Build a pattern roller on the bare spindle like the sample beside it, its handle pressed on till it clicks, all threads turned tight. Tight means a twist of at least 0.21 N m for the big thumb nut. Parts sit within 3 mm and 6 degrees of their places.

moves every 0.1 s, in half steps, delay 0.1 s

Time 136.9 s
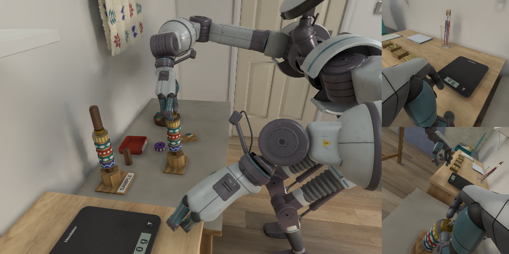C530 R483598432508600500497500400020t524530633i526587635m509554593e510547567 L497607337464587535569500572036t523481641i523403643m508446593e644541303

R499498498499484498500
hold
hold
R500504500500504500500t500501500
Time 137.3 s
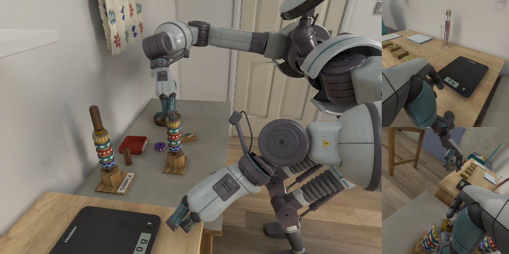C530 R483598432509600500504500400020t524530633i526587635m509554593e509549565 L497607337464587535569500572036t523481641i523403643m508446593e644541303

R500504500500510500500t500504500i500496500
R500504500500512500500t500505500i500495500
R501500502500516500500i500495500e506478508
R501500502500534500500t500501500i501495500
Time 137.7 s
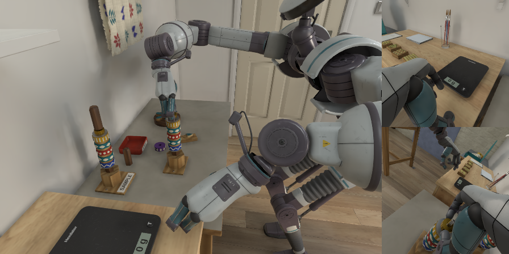C530 R483599432509600500497500400014t524534634i526582635m509554593e510547567 L497607337464587535569500572036t523481641i523403643m508446593e644541303

R499498503500556500500t500497500i500499500
R501500502500568500500t500501499i500497499m500500498
R503500501500570500500t501505498i501495498m500499496e523414507
R503500501501570502500t501508497i501494497
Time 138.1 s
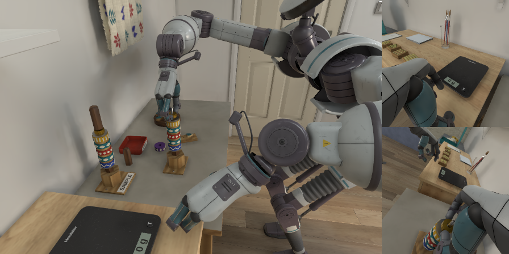C530 R483599433509600497456501410013t524533633i526580635m509554591e514534570 L497607337464587535569500572036t523481641i523403643m508446593e644541303

R501500502501570502500m500500496e507462492
R501500502501570502500t501508497i501492497m500500496e489524492
R501500502501578502500t501508498m500500496e478546482
R501500502501588502500m500500496
